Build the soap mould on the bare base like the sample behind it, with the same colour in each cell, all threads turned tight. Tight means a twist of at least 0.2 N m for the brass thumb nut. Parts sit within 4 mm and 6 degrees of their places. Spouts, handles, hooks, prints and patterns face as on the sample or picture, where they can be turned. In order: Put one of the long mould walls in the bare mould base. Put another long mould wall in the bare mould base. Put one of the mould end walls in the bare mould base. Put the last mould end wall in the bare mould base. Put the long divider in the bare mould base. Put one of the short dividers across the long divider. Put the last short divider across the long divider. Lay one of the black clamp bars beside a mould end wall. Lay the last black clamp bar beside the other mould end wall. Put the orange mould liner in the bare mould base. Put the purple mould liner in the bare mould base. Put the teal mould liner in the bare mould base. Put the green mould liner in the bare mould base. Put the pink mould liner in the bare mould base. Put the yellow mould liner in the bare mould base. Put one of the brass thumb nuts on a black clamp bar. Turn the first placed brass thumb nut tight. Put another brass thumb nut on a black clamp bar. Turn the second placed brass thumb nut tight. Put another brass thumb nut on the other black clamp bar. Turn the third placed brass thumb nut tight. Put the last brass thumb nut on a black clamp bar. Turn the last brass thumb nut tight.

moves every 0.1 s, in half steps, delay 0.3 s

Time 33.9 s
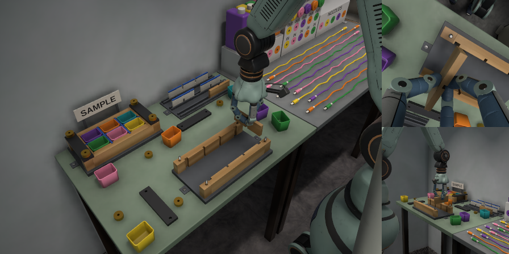C542 R536649426501600500424501435003t500486645i506506643m496506644e566516387

R500500500
hold
hold
R497506500500502500500
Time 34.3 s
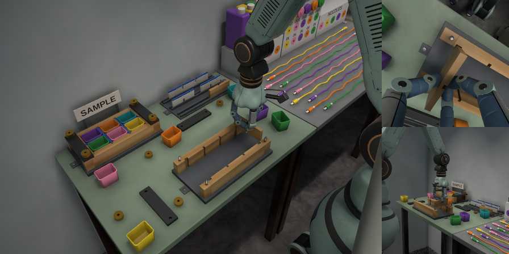C542 R536653426501600500424501435003t500486645i506506643m496506644e564517389

R497514500500504497500
R497516500
R499512502
R499510502
R500508500
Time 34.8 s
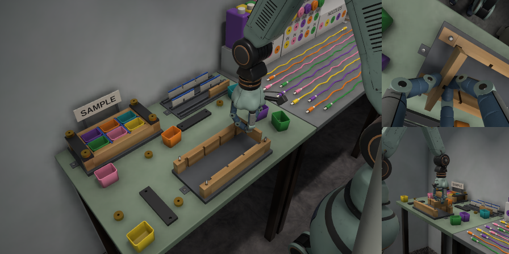C542 R535655426502600499423501436003t500486645i506506643m496506644e563518390

hold
R500502500
hold
hold
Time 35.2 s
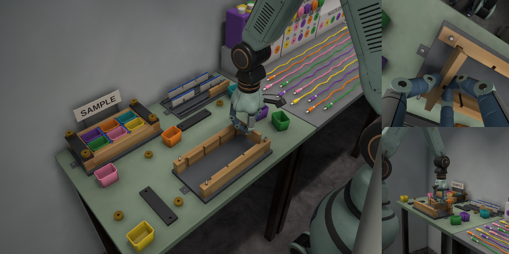C542 R535657426502600500423501436003t500486645i506506643m496506644e562520392

R500510500
R500522500
R500532500
R500538500
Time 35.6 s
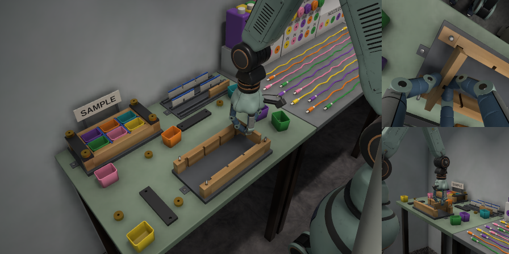C542 R535658426502600500423501436003t500486645i506506643m496506644e562520392

R500530500
R500518500
R500508500
hold
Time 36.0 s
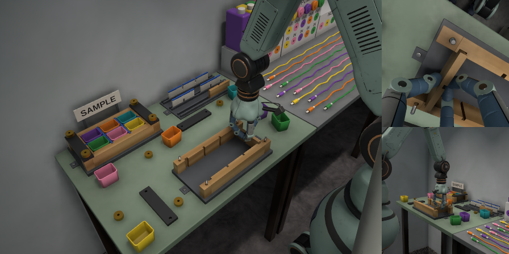C542 R535665426502600499423501436003t500486645i506506643m496506644e558523396

hold
Rt500515492i484489488m516489488
Rt500499500i499500500m501500500
Rt500498500i502501500m498501500
Rt500496500i503502500m497502500
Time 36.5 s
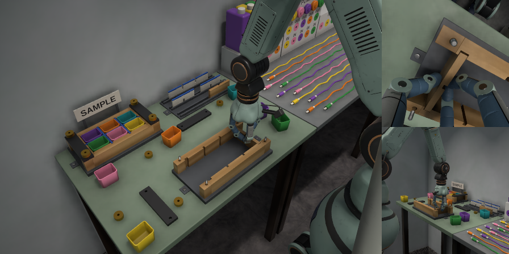C542 R535666426502600500423502436003t500486645i506506643m496506643e557525398

Rt500494500i507503500m492503500
Rt500493501i508503502m491503502
Rt500497501i508502502m491502502
R500496500t500500501m494501502
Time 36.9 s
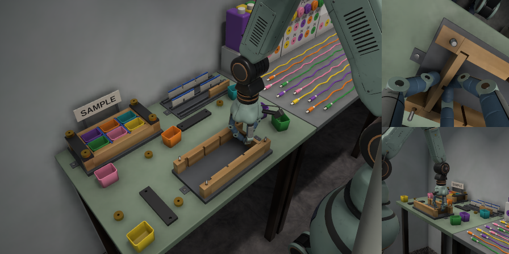C542 R535666426502600500423502436011t500482646i509508644m493508644e557525398

R500486500i503501501m496501501
R500470500t500501500i502501501
R500448503
R498438512500506500500t500498499i503501500m498501500
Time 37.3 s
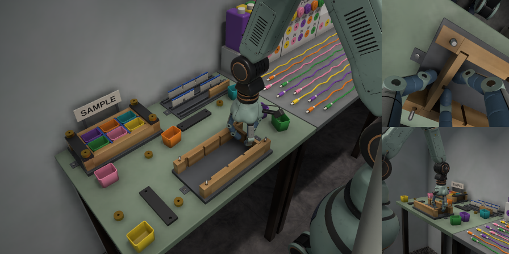C542 R535666426502600500423501436025t500478647i517510646m483510646e557525398

R495448527500518500500t500498500i502501500m498501500
R489468551500530500500
R483486577499546502500
R479498597499560502500
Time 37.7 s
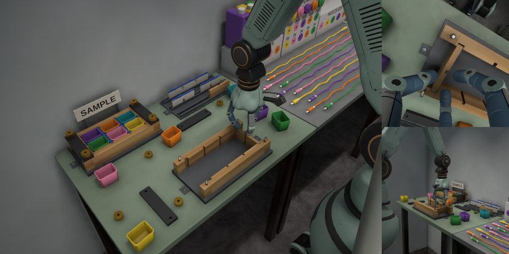C542 R535654428502600500420501440028t500477646i519511646m481511646e562519392

R476502607500566500500
R476502613503570500500
R478502611503568500500
R476502613502570501500
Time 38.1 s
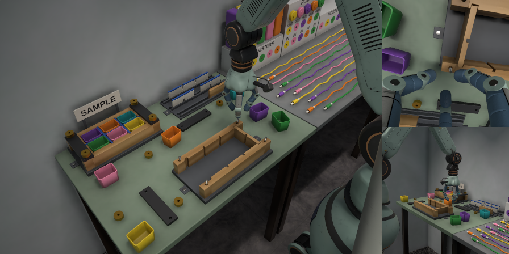C542 R531652446501600498404501474030t500476647i520511646m480512646e562522397

R474502613502570501500
R476502610503568500500
R479502607504566501500
R481504598503560503500
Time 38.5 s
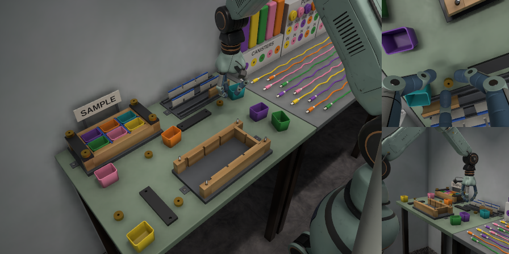C542 R526652471501600498404501527030t500476647i520512646m480512646e558534411

R483508577502548501500
R489512551503532500500
R493518528503518500500
R497518510
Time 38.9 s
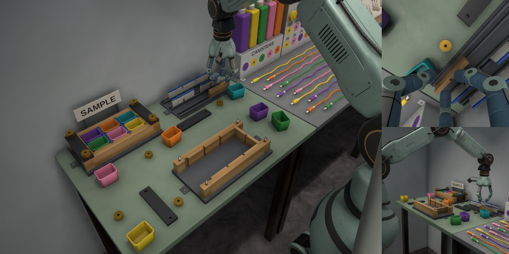C542 R521652493500600499426501568030t500476647i520512646m480512646e556549423

hold
R499502502502500501500
R500500500
hold
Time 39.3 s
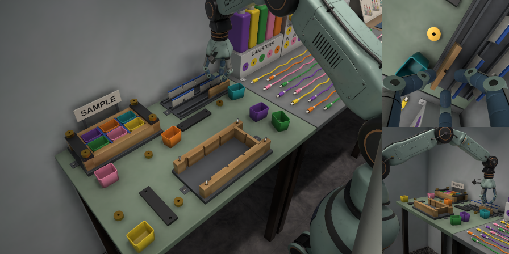C542 R520656498500600499435501576030t500476647i520512646m480512646e554557428

R500504500
R497516500
R497528500
R497540500
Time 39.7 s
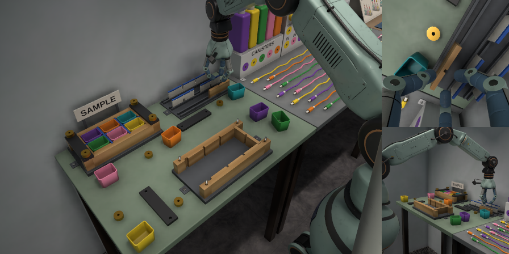C542 R520656498500600500435500576030t500476647i520512646m480512646e554557428

R499542502
R500536500
R500524500
R500510500
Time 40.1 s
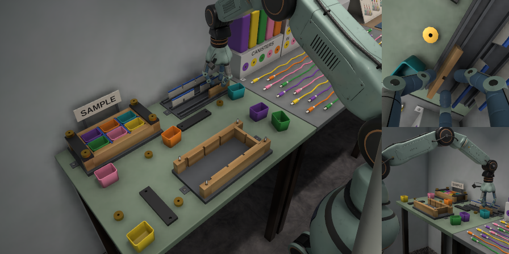C542 R519663498500600500435500576030t500476647i520512646m480512646e554560429

hold
Rt500504500i497498500m503498500
Rt500505500i496498500m504497500
Rt500505500i496498500
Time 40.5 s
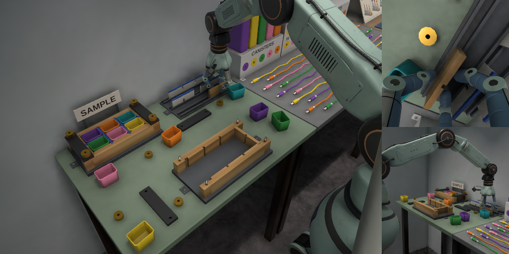C542 R519667499500600500435500576030t500476647i520512646m480512646e553563430

Rt500505500i496498500m504497500
Rt500505500i496498500m504498500
Rt500505500i496497500m504498500
Rt500501500i496497500m505497500
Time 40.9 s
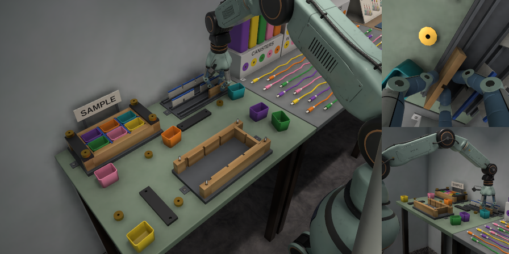C542 R519667499500600500435500576021t500482647i516510646m484509647e553563430

Rt500504498i496497498m504497498
Rt500516491i482489488m518489488
Rt500527483i472483476m528483476
Rt500531479i471481473m529480473
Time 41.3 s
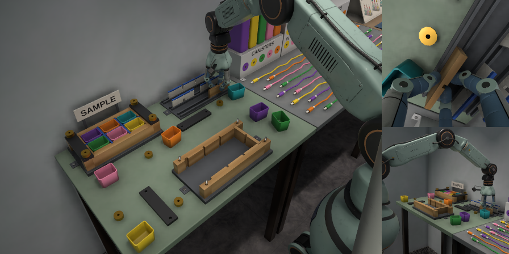C542 R519667499500600500435500576014t500484647i512508647m488508647e553563430

R500500500t500531479i476481477m524481477
Rt500530480i474482474m527481474
hold
hold
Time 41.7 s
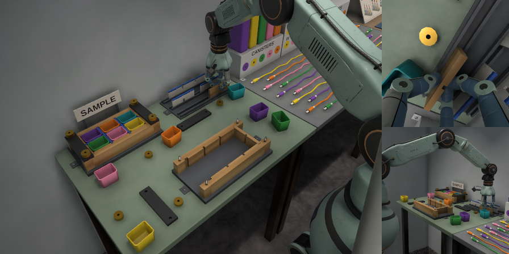C542 R519667498500600500435500576004t500486646i505506643m495506643e553563430

R500486500
R500470500
R499450494500504500500
R496438483500508500500
R490448458500518500500
R487466432500530500500
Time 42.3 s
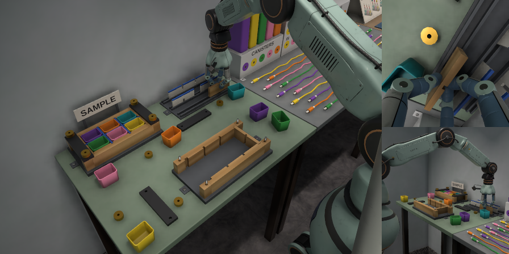C542 R519664498500600500435500576004t500487646i505507643m495507643e553561429

R480478405500540500500
R477486384498550499500
R476488379497554500500
R476488376499554502500
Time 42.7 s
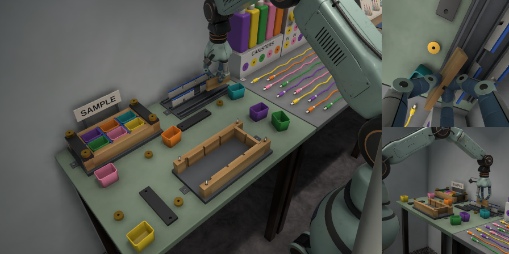C542 R517654490500600500446500584004t500487646i505507643m495507643e554549422

R476490376500554500500
R474490375498554499500
R474488377497554500500
R476488379497554500500
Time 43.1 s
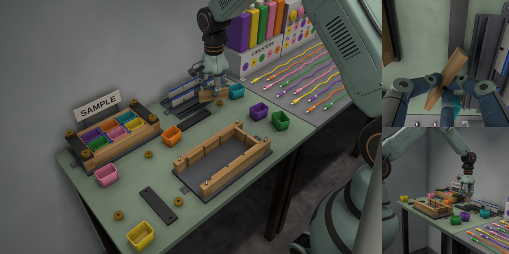C542 R512651464500600501482499598004t500487646i505507643m495507643e553535408

R477490377497554500500
R476490376499554502500
R474488377500556500500
R475488380497554500500
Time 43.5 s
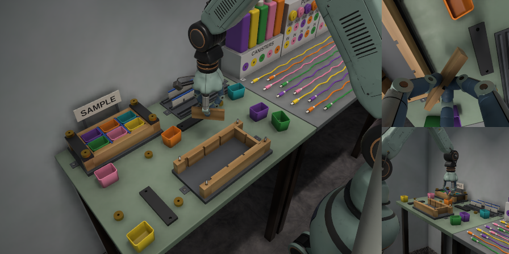C542 R507648436500600501523499597004t500487646i505507643m495507643e553525394

R478492396497548500500
R482498412497540500500
R488514443497526500500
R494530469497514500500
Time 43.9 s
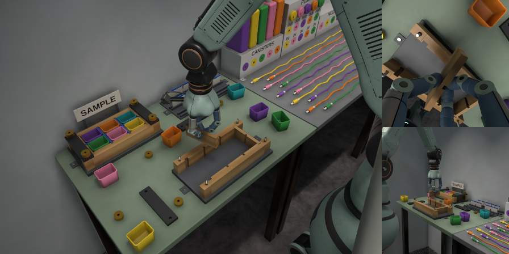C542 R502646409500600501560499580004t500487646i505507643m495507643e554519382

R497536487
R497532497500502500500
R500518500
hold
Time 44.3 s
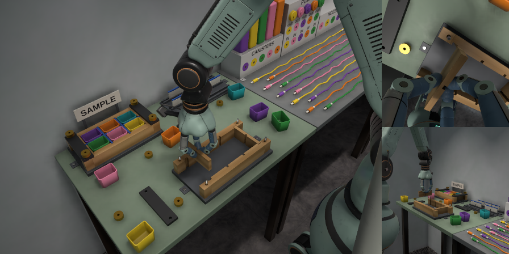C542 R499649395500600500576500566004t500487646i505507643m495507643e551519378

hold
hold
R500506500499500502500
R502510501497500503500
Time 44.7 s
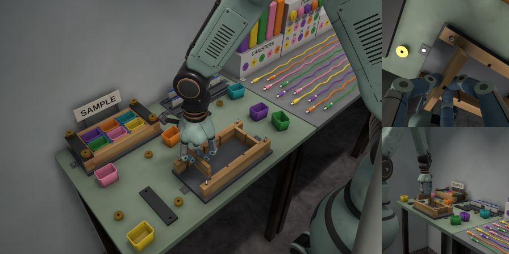C542 R499653395501600500576499565004t500487646i505507643m495507643e548521379

R502512501
R500510500
R500510500
R500508500
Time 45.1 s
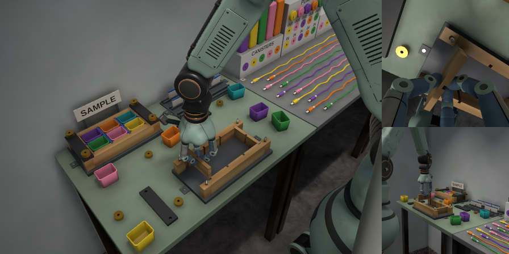C542 R499654395499600499576501565004t500487646i505507643m495507643e548521380

hold
R500502500
hold
hold
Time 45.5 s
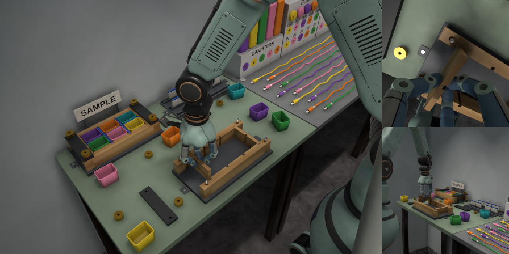C542 R499656395499600499576501565004t500487646i505507643m495507643e547522380

R500510500
R500524500
R500534500
R500536500
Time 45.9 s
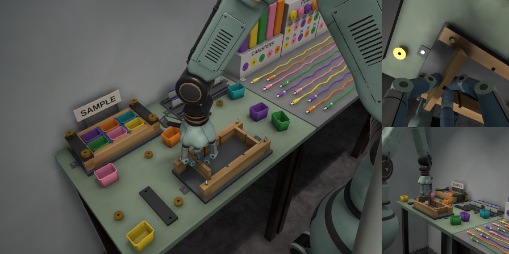C542 R499657395499600499576501565004t500487646i505507643m495507643e546523380

R500528500
R500520500
hold
hold
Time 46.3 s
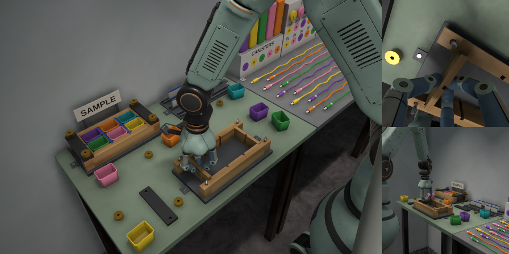C542 R499664395499600499576501565004t500487646i505507643m495507643e542526382

hold
Rt500529481i474481475m526481475
Rt500521487i482486484m518486484
Rt500505496i499496497m501496497
Rt500493500i512503503m488503503
Rt500492501i513504504m487504504
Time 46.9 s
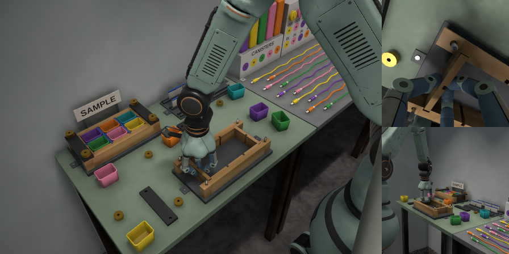C542 R499666395499600499576501565004t500487646i505507643m495507643e541528383

Rt500492501i513504504m487504504
R500498500t500496501i507503502m493503502
R500488500t500499500i502501500m498501500
R500472500500498500500t500501500
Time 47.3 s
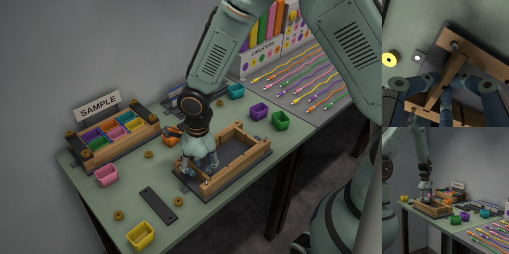C542 R499666395499600499576501565017t500481646i513509645m487509645e540528383

R500450503i499500500
R500434510500496500500
R497446532501488498500t500504498i495497498m505497498
R494466557503478497500t500501500i500499500m500501500
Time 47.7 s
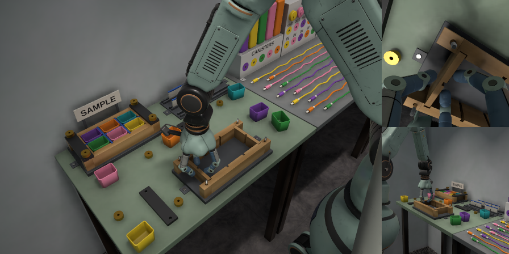C542 R499663395499600499576501565028t500477647i519511646m481511646e542526382

R491486586503466497500t500503499i496498499m504498499
R490496609504456495500t500506498i493496497m507496497
R493502619505452497500t500499501i502501501m499500501
R491502623507450498500i504502502m496502502
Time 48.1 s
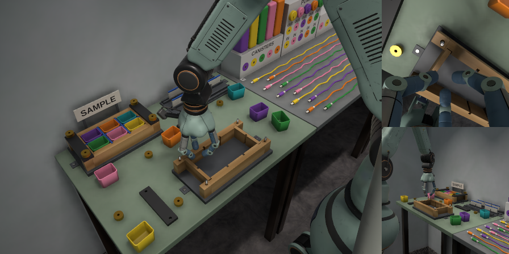C542 R499652402500600500569500572023t500480646i516509645m483510645e549521381

R492502626507450498500
R490502624508450499500
R490502622508450499500
R491502623508450499500
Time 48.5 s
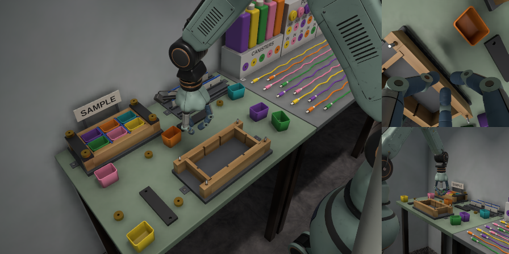C542 R497651427502600503540497592021t500481646i516509646m484509646e547527391

R491502623507450501500
R490502624507450501500
R490502624509450502500
R492504626509450502500
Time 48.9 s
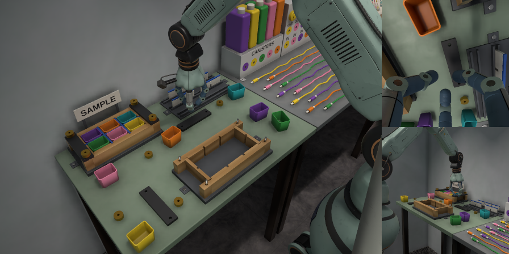C542 R495651455500600508503492600025t500479647i518510647m482510647e544536403

R493502621507452504500
R492502616507452504500
R492506597507460504500
R494510570505472504500
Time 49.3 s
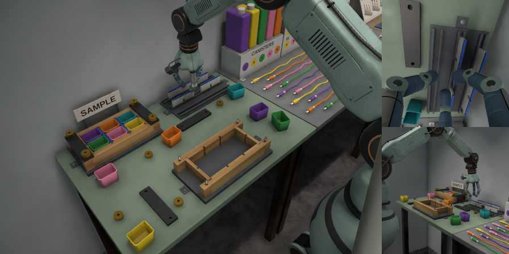C542 R492652482496599511466488593025t500479647i518510647m482510647e544550415

R497516541503482503500
R499522520502492501500
R498516506
hold
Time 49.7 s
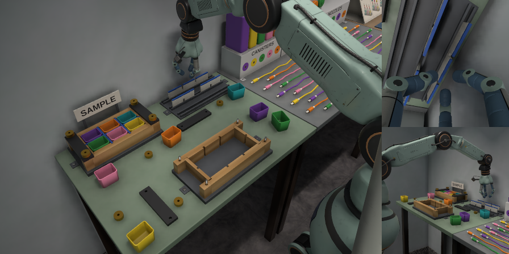C542 R491653504490599513440484579025t500479647i518510647m482511647e544567426

hold
hold
R499512502500498500500
R497526500501496498500
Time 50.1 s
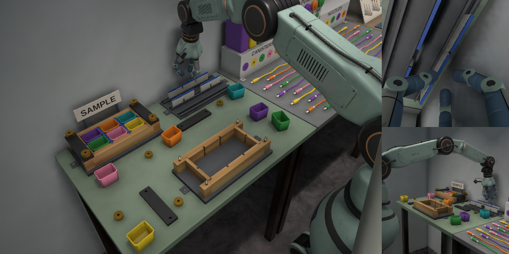C542 R491656506489599513438483576025t500479647i518510647m482511647e544572428

R498536499
R500540500500498500500
R500536500
R500530500t500505500i495497500m504497500
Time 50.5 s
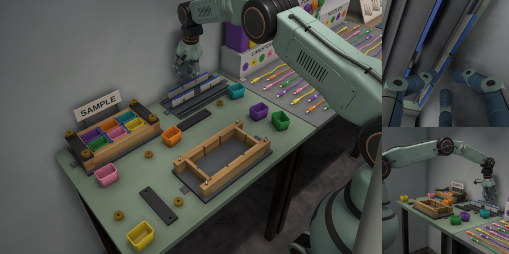C542 R490659506489599513437483575025t500479647i518510647m482511647e543573428

R500516500
Rt500506500i495497500m505497500
Rt500506500i495497500m505498500
Rt500505500i495497500m505498500
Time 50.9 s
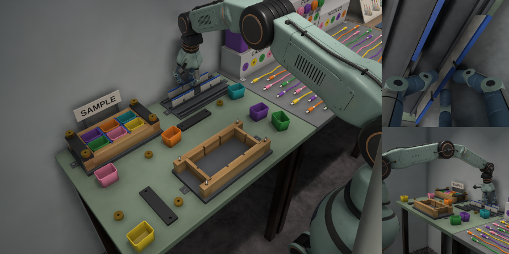C542 R490666506489599513436483575024t500480647i517510647m482510647e543578429

Rt500506500i495497500m505497500
Rt500500499i494497499m505497499
Ri494496499m505496499
Ri494496499m506496499
